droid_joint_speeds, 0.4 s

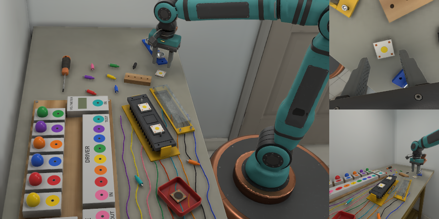R joints 26 -8 114 0 74 91, 515 -216 60, 0 0 -100, 89 -45 0, 48. Camera 772 1084 971, -17 -74 -65, -99 13 10

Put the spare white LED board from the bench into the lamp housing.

[0.01, 0.04, 0.15, 0.00, -0.19, -0.01, 0.57]
